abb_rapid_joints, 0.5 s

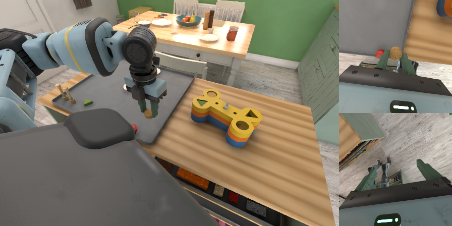R joints 17 132 13 119 129 -73 31, 383 -360 230, 1 0 -100, 0 -100 0, 110. L joints 113 81 -84 130 94 -94 64, 359 361 104, 0 0 -100, 26 -97 0, 35. Torso joints 432. Base. Head 46 46. Camera 156 58 463, 49 50 -72, 72 -70 0
T_ROB_R: MoveAbsJ [16.8,132.2,12.8,119.4,128.8,-72.9,31.0], vmax, fine, tool0;
T_ROB_R: g_MoveTo 110.0;
T_ROB_L: MoveAbsJ [113.3,80.9,-84.1,130.4,93.5,-93.9,64.5], vmax, fine, tool0;
T_ROB_L: g_MoveTo 34.6;
Set_torso [431.9];
Set_base [0.0,0.0,0.0];
Set_head [45.7,45.9];

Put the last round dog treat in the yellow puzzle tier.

T_ROB_R: MoveAbsJ [17.0,132.1,12.8,119.3,128.8,-73.0,31.0], vmax, fine, tool0;
T_ROB_L: MoveAbsJ [116.1,58.4,-83.4,118.5,95.3,-96.4,73.4], vmax, fine, tool0;
T_ROB_L: g_MoveTo 32.7;
